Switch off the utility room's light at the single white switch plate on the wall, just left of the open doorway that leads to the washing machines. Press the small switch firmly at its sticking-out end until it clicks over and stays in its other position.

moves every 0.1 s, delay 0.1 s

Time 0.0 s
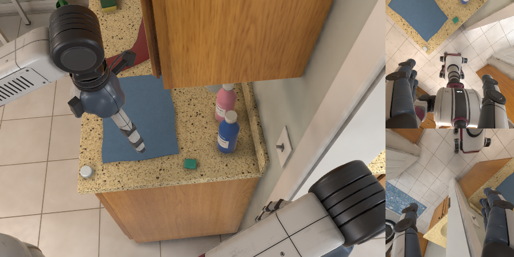C560 R542652282500600500423500563126t500425645i523574647m500574647r477574647e478626248 L459650340500600500577500437126t500576645i523426647m500426647r477426647e390626320

hold
Lt500492504i500504502m500504502r500504502
Lt500462511i500519507m500519507r500519507
Lt500429507i500542510m500542510r500542510
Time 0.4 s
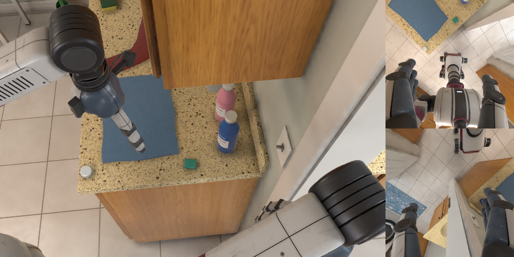C560 R542652282500600500423500563126t500425645i523574647m500574647r477574647e478626248 L459650340500600500577500437126t500575646i523427647m500427647r477427647e390626320

Lt500405489i500553507m500553507r500553507
Lt500415476i500548502m500548502r500548502
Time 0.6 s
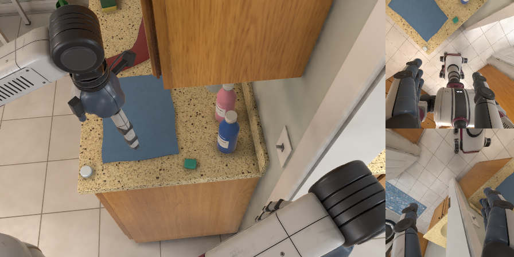C560 R542652282500600500423500563126t500425645i523574647m500574647r477574647e478626248 L459650340500600500577500437085t500546655i523444653m500444653r477444653e390626320

Li500529499m500529499r500529499
Lt500476487i500507500m500506500r500507500
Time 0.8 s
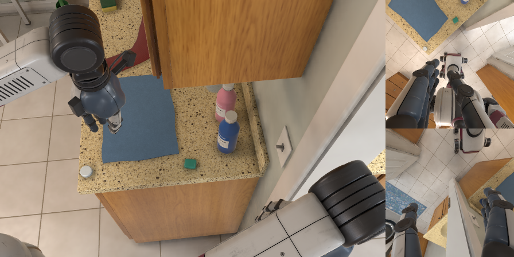C560 R542652282500600500423500563126t500425645i523574647m500574647r477574647e478626248 L459650340500600500577500437000t500490648i523477657m500477657r477477657e390626320

Lt500489494i500503499r500503499
Lt500495495i500505491m500528488r500505491
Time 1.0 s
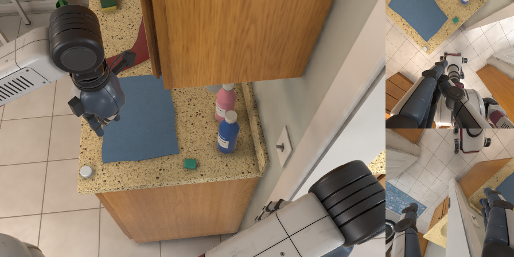C560 R542652282500600500423500563126t500425645i523574647m500574647r477574647e478626248 L459650340500600500577500437000t500480644i523487656m500470658r477487656e390626320

Lt500508499i500507474m500524473r500507474
Lt500518501i500500458m500521456r500500458
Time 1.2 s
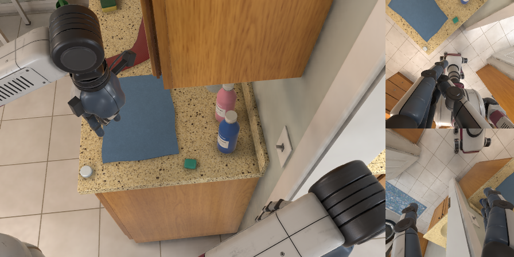C560 R542652282500600500423500563126t500425645i523574647m500574647r477574647e478626248 L459650340500600500577500437000t500480644i523491654m500471657r477491654e390626320

Lt500520500i500494464m500515458r500494464
Lt500521503i500492479m500519465r500492479
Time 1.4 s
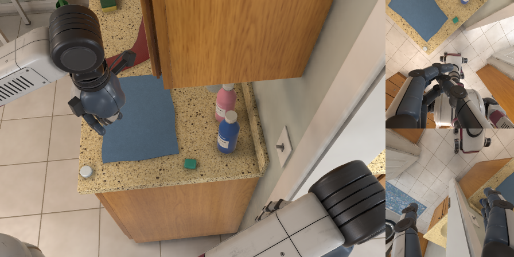C560 R542652282500600500423500563126t500425645i523574647m500574647r477574647e478626248 L459650340500600500577500437000t500480641i523497630m500470645r477497630e390626320

Lt500511501i500496493m500504484r500496493
Lt500505501i500497497m500499495r500497497
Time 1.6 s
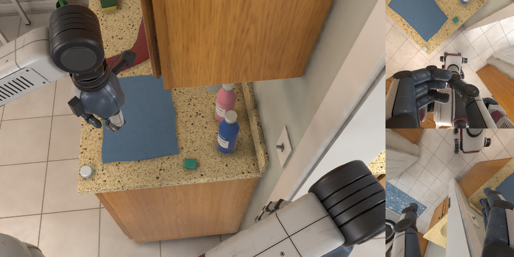C560 R542652282500600500423500563126t500425645i523574647m500574647r477574647e478626248 L459650340500600500577500437000t500496644i523492611m500488614r477492611e390626320

Lt500501500m500499498
Le499502505
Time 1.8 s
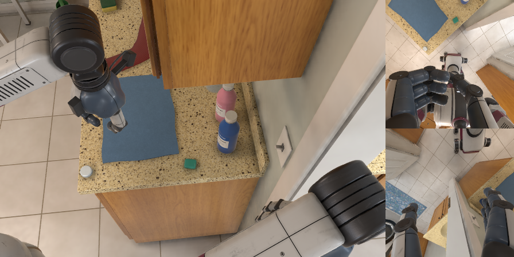C560 R542652282500600500423500563126t500425645i523574647m500574647r477574647e478626248 L459650340500600500577500437000t500500644i523490609m500487611r477490609e390626320

Lt500500501m500501499e499505513
Le499508519
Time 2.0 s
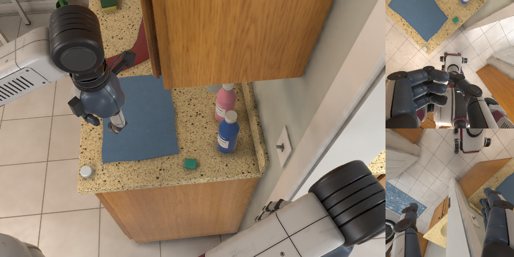C560 R542652282500600500423500563126t500425645i523574647m500574647r477574647e478626248 L459650340500600500577500437000t500500644i523489608m500487610r477489608e390626321

Le500509520
Lm500501499e502510520
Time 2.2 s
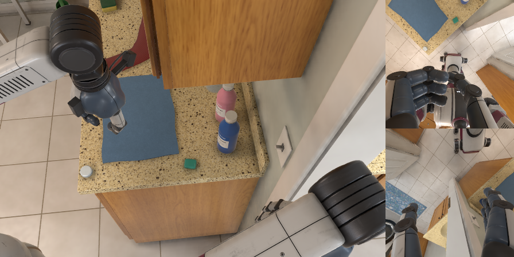C560 R542652282500600500423500563126t500425645i523574647m500574647r477574647e478626248 L459650340500600500577500437000t500500644i523489608m500488609r477489608e389627325

L501501499e503510518
L508507494501501498500e500506512
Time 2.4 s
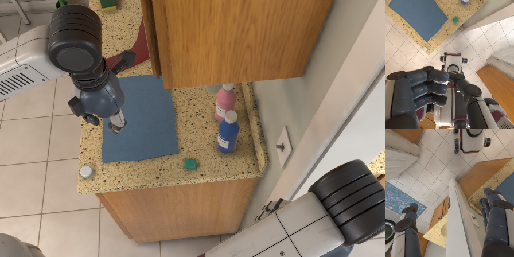C560 R542652282500600500423500563126t500425645i523574647m500574647r477574647e478626248 L459650340500600500577500437000t500501645i523489608m500488609r477489608e390629329

L516514488503503495500e497502504
L526522482506506492500e497499500
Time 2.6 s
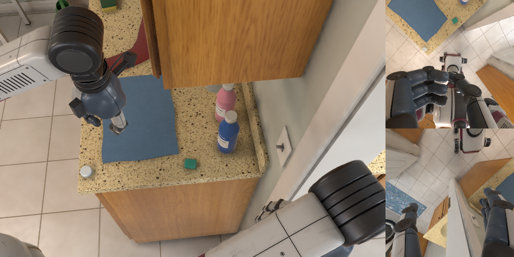C560 R542652282500600500423500563126t500425645i523574647m500574647r477574647e478626248 L460651340501600501577500436000t500501645i523489608m500488608r477489608e390631332

L533528479508507490500e498499499
L539531481509508488500e500499499
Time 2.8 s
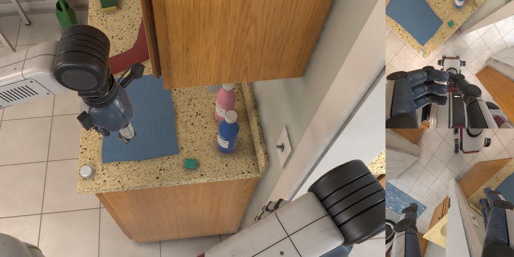C560 R542652282500600500423500563126t500425645i523574647m500574647r477574647e478626248 L465656336506600505574498433000t500501645i523489608m500488608r477489608e389631332

L541532484509509486500e502501500
L541532489509509485500e504503502
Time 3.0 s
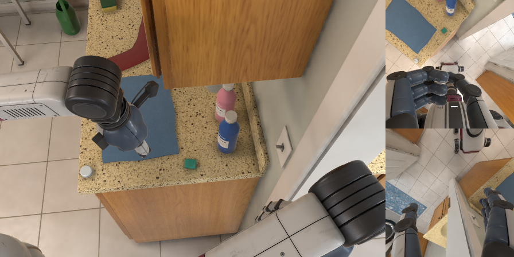C560 R542652282500600500423500563126t500425645i523574647m500574647r477574647e478626248 L474662332515598511570497429000t500501645i523489608m500489608r477489608e390631331

L541531494509509485500e506504503
L542529500510509485500e508504504
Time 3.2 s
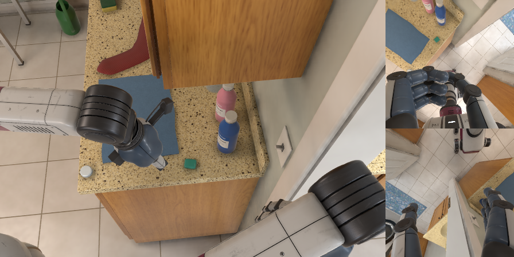C560 R542652282500600500423500563126t500425645i523574647m500574647r477574647e478626248 L482669329525595516565495424000t500501645i523489608m500489608r477489608e391631331

L541528504510510485500
L540527509510510485500
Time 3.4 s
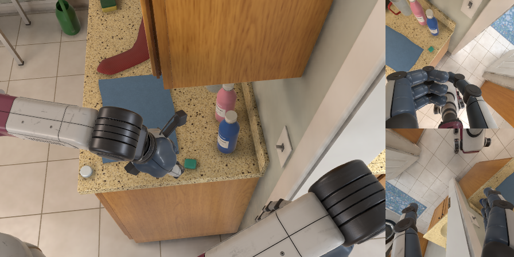C560 R542652282500600500423500563126t500425645i523574647m500574647r477574647e478626248 L491675329536591520560494420000t500501645i523489608m500489608r477489608e393632332

L540526513510509485500
L541525517510509485500e513510508
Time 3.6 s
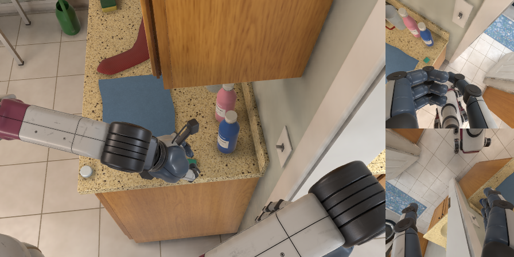C560 R542652282500600500423500563126t500425645i523574647m500574647r477574647e478626248 L500680331547585524553495415000t500501645i523489608m500489608r477489608e395633333

L540523520510509485500e514512509
L540522524510509485500e515513509
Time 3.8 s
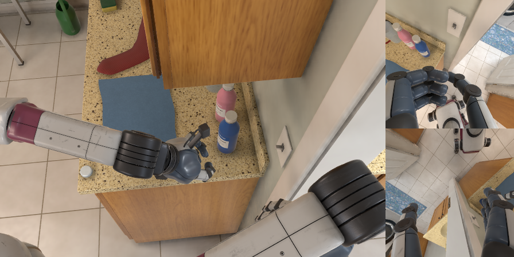C560 R542652282500600500423500563126t500425645i523574647m500574647r477574647e478626248 L509686334556578526547496412000t500501645i523489608m500489608r477489608e398635334

L540521527510509486500e518514507
L541520528510509485500e520515506
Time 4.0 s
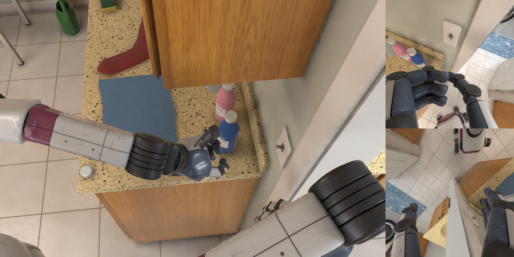C560 R542652282500600500423500563126t500425645i523574647m500574647r477574647e478626248 L518690339566570527541497409000t500501645i523489608m500489608r477489608e402638336

L540519530510509485500e521518506
L536517528510509487500e521519506
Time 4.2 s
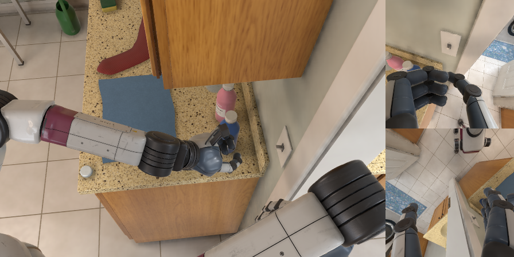C560 R542652282500600500423500563126t500425645i523574647m500574647r477574647e478626248 L526694344574561527535500406000t500501645i523489608m500489608r477489608e406642338

L531514525509507489500e519524512
L524510519506505491500e512527519
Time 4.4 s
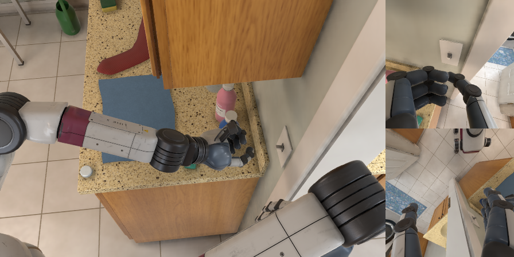C560 R542652282500600500423500563126t500425645i523574647m500574647r477574647e478627248 L534698350581553526528503404000t500501645i523489608m500489608r477489608e411646339

L517507515504504493500e507528522
L510504510503502496500e505520515
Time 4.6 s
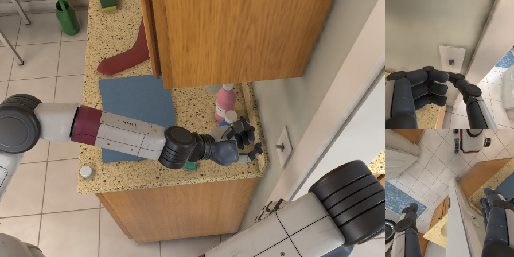C560 R543652282500600500423500563126t500425645i523574647m500574647r477574647e478626248 L540700353585546525525506403000t500501645i523489608m500489608r477489608e414651342

L504502505e503510507
Le499502502
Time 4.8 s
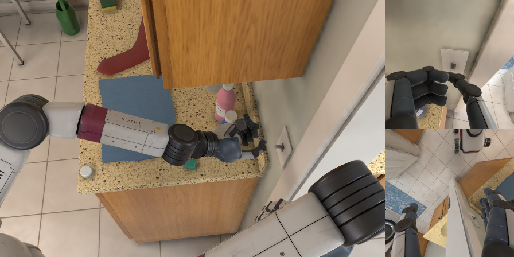C560 R542652282500600500423500563126t500425645i523574647m500574647r477574647e478626248 L542701356587543524523507403000t500501645i523489608m500489608r477489608e415656346

L500499500500500499500
hold
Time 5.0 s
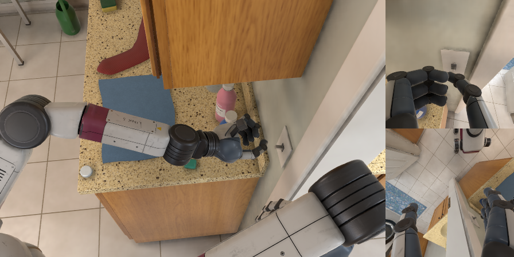C560 R543652282500600500423500563126t500425645i523574647m500574647r477574647e478626248 L542701356587543524523508403000t500501645i523489608m500489608r477489608e415656346

hold
hold
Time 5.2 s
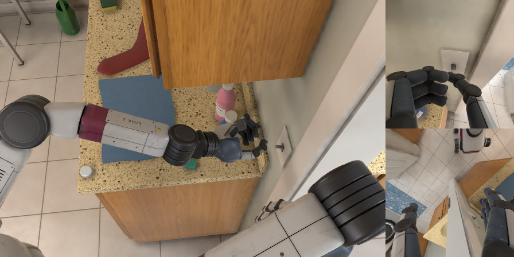C560 R542652282500600500423500563126t500425645i523574647m500574647r477574647e478626248 L542701356587542524523508403000t500501645i523489608m500489608r477489608e415657347

L507499500e506506500
L514500501e512512500
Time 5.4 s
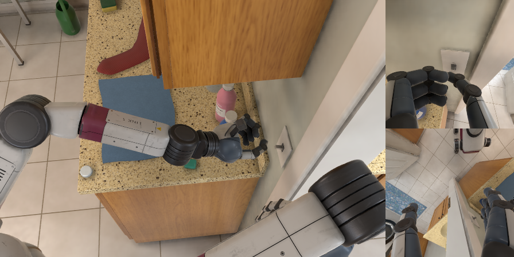C560 R543652282500600500423500563126t500425645i523574647m500574647r477574647e478626248 L543701356587542524523508403000t500501645i523489608m500489608r477489608e415657347

L519503502e515514498
L520504502
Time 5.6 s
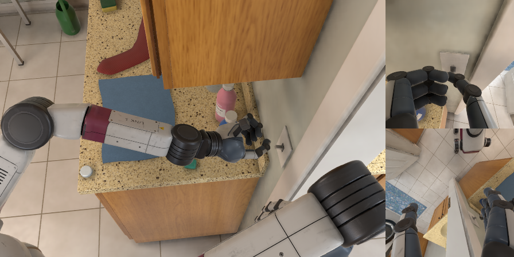C560 R542652282500600500423500563126t500425645i523574647m500574647r477574647e478627248 L545701356587542524523507403000t500501645i523489608m500489608r477489608e417659346

L515507500
L508509500
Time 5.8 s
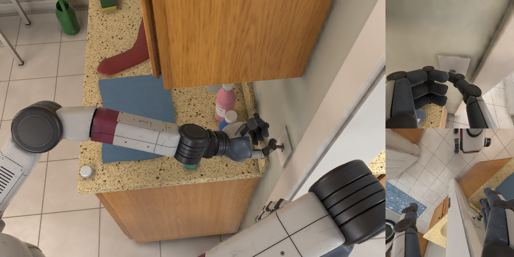C560 R542652282500600500423500563126t500425645i523574647m500574647r477574647e478626248 L550702356587543524523507403000t500501645i523489608m500489608r477489608e421662345

L503510501
L501511501
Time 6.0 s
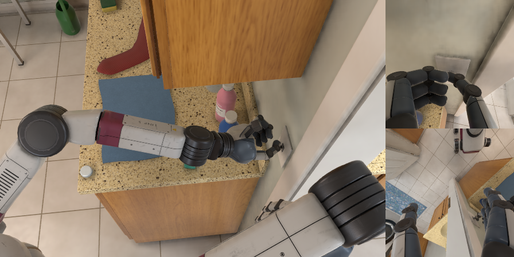C560 R542652282500600500423500563126t500425645i523574647m500574647r477574647e478626248 L551704356587543524523508403000t500501645i523489608m500489608r477489608e423663345

L500511500
L500510500
